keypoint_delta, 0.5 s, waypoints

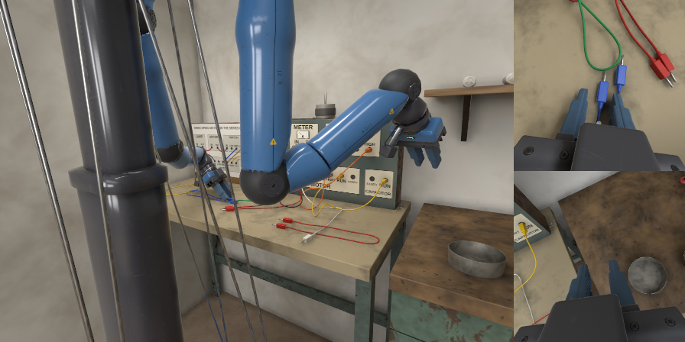R 403 141 671, 54 74 40, 59 0 -81, 27. L -138 352 1137, 57 75 -35, -52 0 -85, 32. Base. Camera 373, -1 22 98, 100 5 0

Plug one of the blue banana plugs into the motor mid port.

R500500500 L509501490498500496502500504 B500500500
